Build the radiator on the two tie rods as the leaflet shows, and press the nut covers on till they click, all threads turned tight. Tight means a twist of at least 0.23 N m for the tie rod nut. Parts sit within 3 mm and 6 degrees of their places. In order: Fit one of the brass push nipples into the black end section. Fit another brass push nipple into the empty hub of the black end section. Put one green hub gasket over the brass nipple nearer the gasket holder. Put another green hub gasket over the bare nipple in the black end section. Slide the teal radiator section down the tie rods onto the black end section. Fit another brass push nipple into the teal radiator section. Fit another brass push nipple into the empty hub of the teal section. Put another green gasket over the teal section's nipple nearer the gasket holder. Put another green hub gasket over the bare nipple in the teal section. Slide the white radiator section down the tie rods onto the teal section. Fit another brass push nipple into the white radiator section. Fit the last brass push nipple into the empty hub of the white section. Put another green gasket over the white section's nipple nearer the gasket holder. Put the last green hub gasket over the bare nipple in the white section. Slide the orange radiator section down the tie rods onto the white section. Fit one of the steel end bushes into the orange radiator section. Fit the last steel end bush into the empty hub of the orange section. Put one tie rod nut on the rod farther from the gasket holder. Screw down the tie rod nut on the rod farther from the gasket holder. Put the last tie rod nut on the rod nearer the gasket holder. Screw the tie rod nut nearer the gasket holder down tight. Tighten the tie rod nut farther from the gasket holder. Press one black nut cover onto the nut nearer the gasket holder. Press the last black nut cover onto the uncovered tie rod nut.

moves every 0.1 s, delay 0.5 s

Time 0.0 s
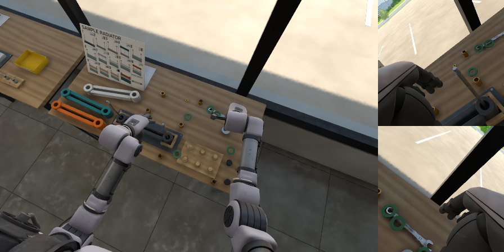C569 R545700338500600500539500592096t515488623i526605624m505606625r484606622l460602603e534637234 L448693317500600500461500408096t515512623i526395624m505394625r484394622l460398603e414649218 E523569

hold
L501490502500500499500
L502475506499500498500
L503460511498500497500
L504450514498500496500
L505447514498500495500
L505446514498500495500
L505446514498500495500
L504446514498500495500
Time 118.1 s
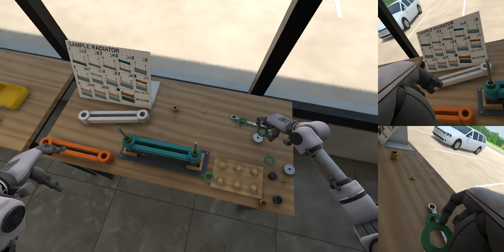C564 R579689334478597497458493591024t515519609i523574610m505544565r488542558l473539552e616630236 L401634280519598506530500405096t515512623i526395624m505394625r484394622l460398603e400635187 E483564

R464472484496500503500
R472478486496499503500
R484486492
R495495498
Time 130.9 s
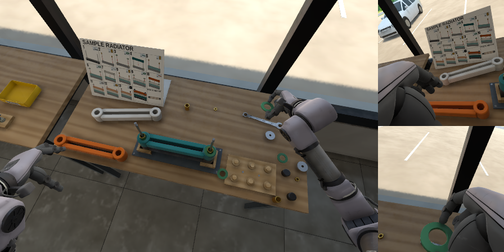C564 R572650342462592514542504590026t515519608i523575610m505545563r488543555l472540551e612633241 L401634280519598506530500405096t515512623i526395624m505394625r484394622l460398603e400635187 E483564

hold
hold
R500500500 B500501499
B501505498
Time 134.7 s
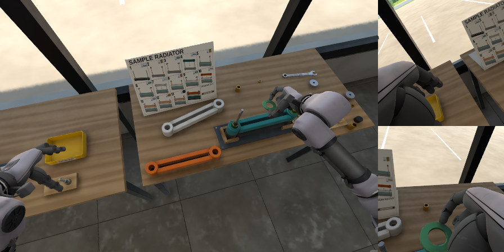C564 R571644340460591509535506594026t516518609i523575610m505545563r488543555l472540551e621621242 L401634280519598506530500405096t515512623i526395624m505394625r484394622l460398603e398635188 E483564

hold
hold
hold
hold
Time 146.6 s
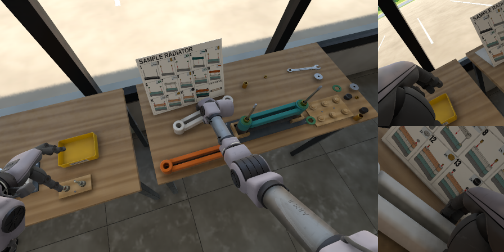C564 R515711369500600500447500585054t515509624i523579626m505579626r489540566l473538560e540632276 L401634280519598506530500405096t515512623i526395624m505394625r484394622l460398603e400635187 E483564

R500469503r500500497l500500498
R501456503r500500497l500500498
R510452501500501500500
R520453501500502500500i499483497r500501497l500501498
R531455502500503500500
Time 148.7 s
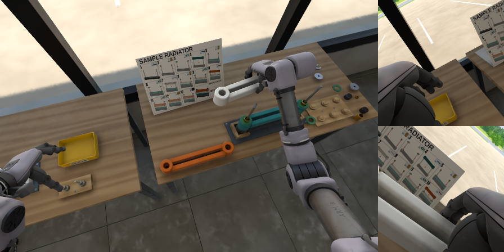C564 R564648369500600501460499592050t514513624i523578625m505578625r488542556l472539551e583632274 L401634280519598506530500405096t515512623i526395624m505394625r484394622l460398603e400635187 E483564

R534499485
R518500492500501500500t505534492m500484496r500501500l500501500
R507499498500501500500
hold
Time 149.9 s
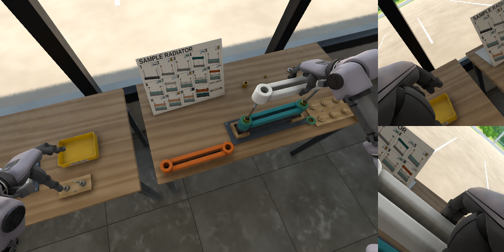C564 R598638359500600500469500595050t516513625i523578625m505577626r488543556l472540551e624609259 L401634280519598506530500405096t515512623i526395624m505394625r484394622l460398603e400635187 E483564

R500498501
hold
R500500501501500500500
R501509501
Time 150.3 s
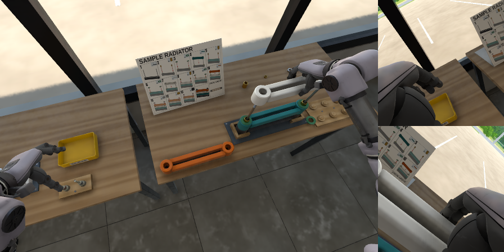C564 R598638359505600501469501595050t516513625i523578625m505577626r488543556l472540551e623612259 L401634280519598506530500405096t515512623i526395624m505394625r484394622l460398603e400635187 E483564

R501519502
R500524502
R500524502
R501531501
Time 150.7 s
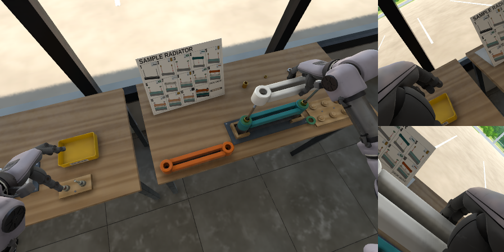C564 R598639359505600501469501595050t515513624i523578625m505578626r488543556l472540551e623612259 L401634280519598506530500405096t515512623i526395624m505394625r484394622l460398603e400635187 E483564

R500541500
R499548499
R500549500
R501540501
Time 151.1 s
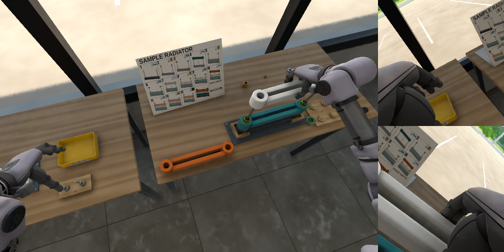C564 R598646360505600502469500595050t515513624i523578625m505578626r488543556l472540551e620616258 L401634280519598506530500405096t515512623i526395624m505394625r484394622l460398603e400635187 E483564

R500529501
R500519501
R500512501
R500509501
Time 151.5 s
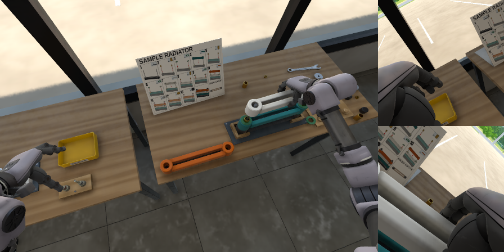C564 R598662359505600502469500595050t515513624i523578625m505578626r488543556l472540551e614624256 L401634280519598506530500405096t515512623i526395624m505394625r484394622l460398603e400635187 E483564

R501508501
R500505500
hold
hold
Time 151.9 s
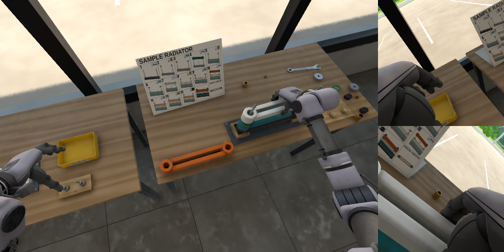C564 R598677359505600502469500595050t515513624i523578625m505578626r488543556l472540551e607630255 L401634280519598506530500405096t515512623i526395624m505394625r484394622l460398603e400635187 E483564

hold
R500501500t501517498i499492499m500491498
Rt501500500i500499500m500499500
R500500500t500499500i500501500m500501500
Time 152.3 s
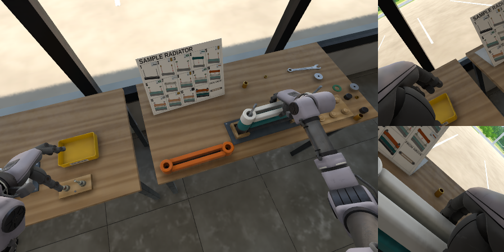C564 R598681360505600502469500595050t515513624i523578625m505578626r488543556l472540551e606631255 L401634280519598506530500405096t515512623i526395624m505394625r484394622l460398603e400635187 E483564

hold
Rt500501500i500501500m500501500
Rt500500499i500501500m500501500
Rt500496500i500505500m500505500
Rt500494500i501508500m500507500r500498504l500499504
Rt500496500i501506500m500506499r500499505l501497505
Rt500499500i500502500r500499505l501498506
Rt500502500r500499505l500499504
Rr500499505l500500503
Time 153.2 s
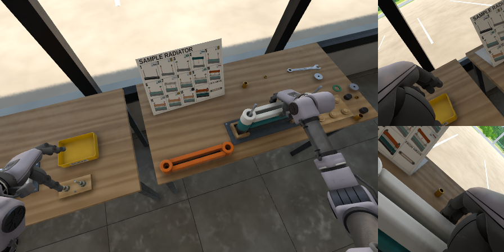C564 R598681360505600502469500595055t515510624i523580625m505580626r488543556l472540551e605632255 L401634280519598506530500405096t515512623i526395624m505394625r484394622l460398603e400635187 E483564

Rm500499500r500499504
R501499500l500500501
hold
R500499500
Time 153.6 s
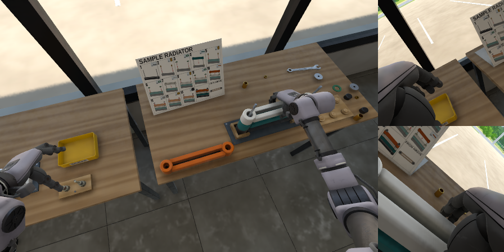C564 R598681360505600502469500595066t515505624i524587625m505587625r488542561l473538557e605632255 L401634280519598506530500405096t515512623i526395624m505394625r484394622l460398603e400635187 E483564

R499498500
R499496500
R500488500
R500477500
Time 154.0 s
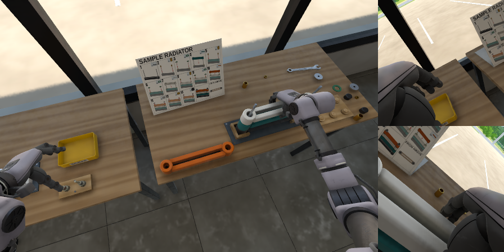C564 R598681360505600502469500595065t515507624i524587625m505586625r489540566l473538559e606631255 L401634280519598506530500405096t515512623i526395624m505394625r484394622l460398603e400635187 E483564

R496467501499501501500t500504500i500497500m500497500
R488463503499504504500t500507500i499493500m500493500
R481466505498506507500t500510500i499491500m500490500
R477475505498508508500t500505500i500495500m500495500
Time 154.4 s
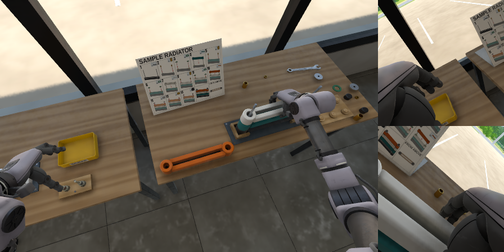C564 R598679360505600502469500595064t515507624i524587625m505586625r489540566l473538559e607631255 L401634280519598506530500405096t515512623i526395624m505394625r484394622l460398603e400635187 E483564

R480484504498507507500t500504500i500495500m500495500
R490495502t500503500i500496500
R497499501t501500500i500499500m500499500
Rt501508499i500496499m500496499r500500499l500500499
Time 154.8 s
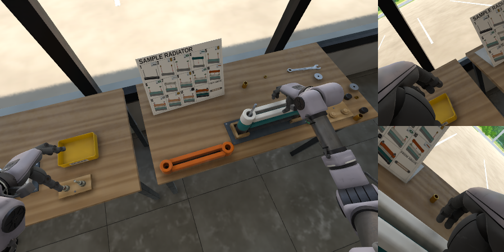C564 R595666360502600501472500596054t515512624i524582625m505581625r489540566l473538559e609627257 L401634280519598506530500405096t515512623i526395624m505394625r484394622l460398603e400635187 E483564

R500500500t500501500i500499500m500499500r500500501l500500501
Rt500505500i500497500m500498500r500499500l500500501 B501497501
Rt499498500i500501500m500501500r500500501 B503488505
Ri500501500m500501500 B507476510
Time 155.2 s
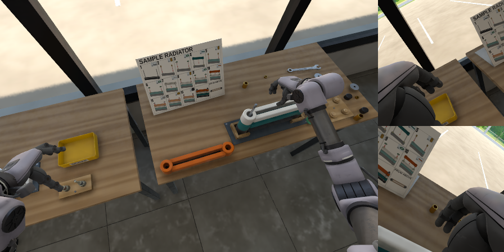C564 R588661362494600499479500598043t515517624i523576626m505575625r489540566l473538559e607628259 L401634280519598506530500405096t515512623i526395624m505394625r484394622l460398603e400635187 E483564

B511463515
B514452520
B517444523
B519439525
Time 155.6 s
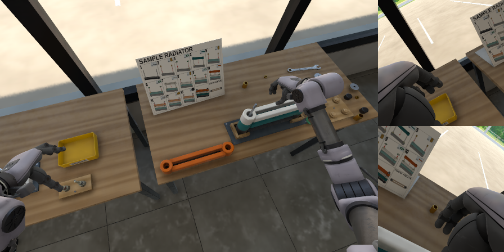C564 R588661362494600499479500598038t516521624i523573625m505573625r489540566l473538560e607628259 L401634280519598506530500405096t515512623i526395624m505394625r484394622l460398603e400635187 E483564

B519438526
B519438526
B518441525
B516446522
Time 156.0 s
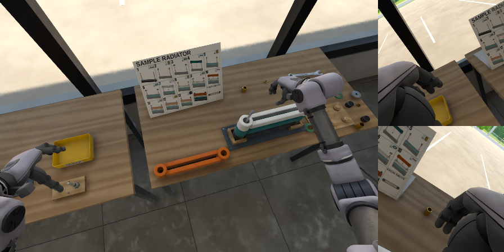C564 R588661362494600499479500598040t515519624i523574625m505574625r489540567l473538560e607628259 L401634280519598506530500405096t515512623i526395624m505394625r484394622l460398603e400635187 E483564

B513457518
B510467514
B506480509
hold
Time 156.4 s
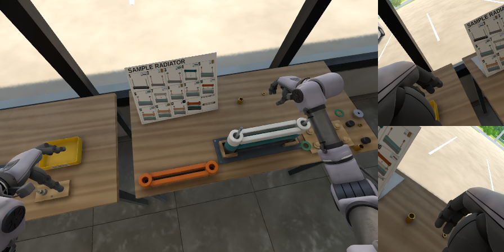C564 R588661362494600499479500598040t515519624i523574625m505574625r489540567l473538560e607628259 L401634280519598506530500405096t515512623i526395624m505394625r484394622l460398603e400635187 E483564

hold
hold
hold
hold
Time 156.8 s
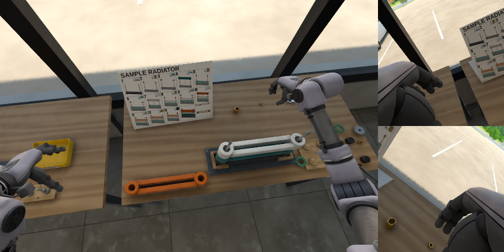C564 R588661362494600499479500598040t515519624i523574625m505574625r489540567l473538560e607628259 L401634280519598506530500405096t515512623i526395624m505394625r484394622l460398603e400635187 E483564

hold
R498502500
R492511502500503503500
R483522504500506507500
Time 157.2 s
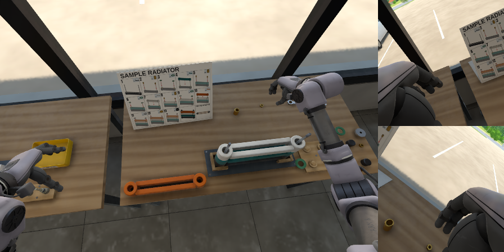C564 R588661362494600499479500598040t515519624i523574625m505574625r489540567l473538560e607628259 L401634280519598506530500405096t515512623i526395624m505394625r484394622l460398603e400635187 E483564

R476532505500509509500
R471537506500510511500
R469540506500511511500
R469540506500511511500
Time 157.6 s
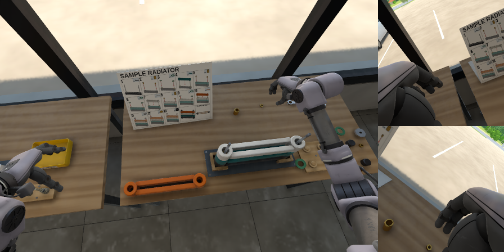C564 R588661362494600499479500598040t515519624i523574625m505574625r489540567l473538560e606628259 L401634280519598506530500405096t515512623i526395624m505394625r484394622l460398603e400635187 E483564

R470539506500511511500
R470539506500511511500
R475533505500509510500
R479527504500507508500
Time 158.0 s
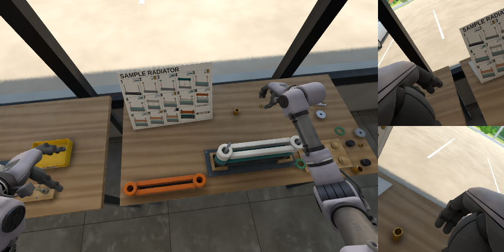C564 R577675364480598500492498600040t515519624i523574625m505574625r489540567l473538560e593637259 L401634280519598506530500405096t515512623i526395624m505394625r484394622l460398603e400635187 E483564

R489514503500505504500
R496505501500502501500
hold
hold
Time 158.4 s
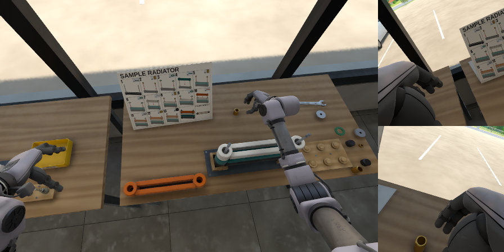C564 R565689366466594503506499600040t515519624i523574625m505574625r489540567l473538560e583641259 L401634280519598506530500405096t515512623i526395624m505394625r484394622l460398603e400635187 E483564

R502508508
R503517516
R503521519
R502522514
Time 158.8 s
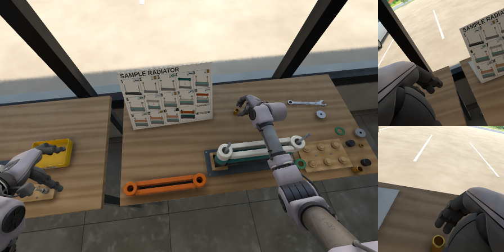C564 R559696368460591505513500599040t515519624i523574625m505574625r489540567l473538560e577642259 L401634280519598506530500405096t515512623i526395624m505394625r484394622l460398603e400635187 E483564

R501523507
R500519502
R500511500
hold
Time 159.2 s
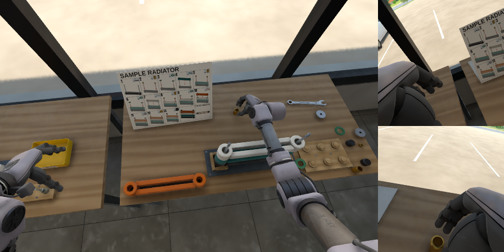C564 R560701372460591505513500599040t515519624i523574625m505574625r489540567l473538560e573639266 L401634280519598506530500405096t515512623i526395624m505394625r484394622l460398603e400635187 E483564

hold
R500500500t500501500i500499500m500499500
Rt500504500i500495500m500496500
hold
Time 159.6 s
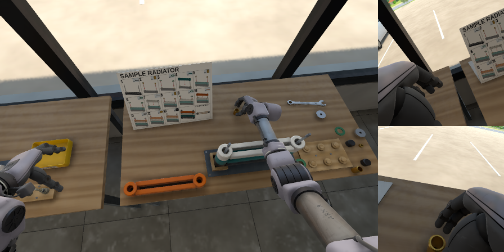C564 R560708374460591505513500599040t515519624i523574625m505574625r489540567l473538560e570636272 L401634280519598506530500405096t515512623i526395624m505394625r484394622l460398603e400635187 E483564

Rt500504500i500495500m500496500
Rt500503500i500495500m500496500
Rt500503500i500495500m500496500
Rt500503500i500495500m500496500
